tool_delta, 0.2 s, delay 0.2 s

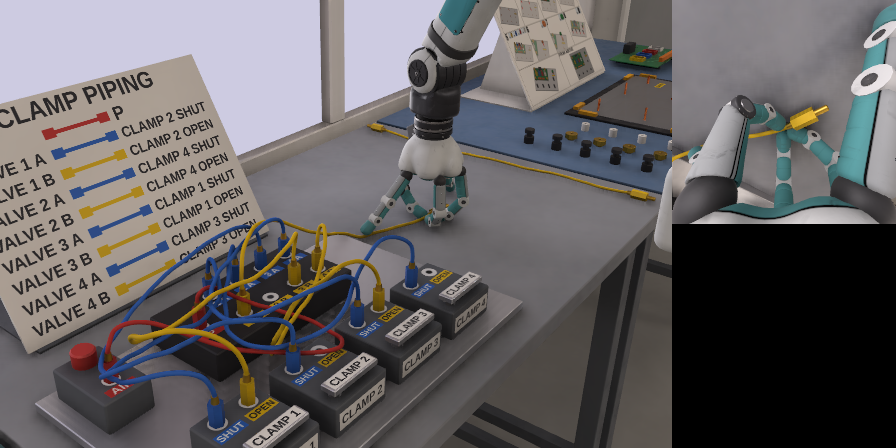R 145 558 1122, -1 100 -1, 73 0 -68, 7, tips 0 -11 133, 113 -37 129, 7 10 133, -7 9 133, -112 -36 130. Base. Camera 558, 0 45 89, 100 1 0

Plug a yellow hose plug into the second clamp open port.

R500501502499501500493t500503499i499500500m499498499r504496500l499499499 B500500500
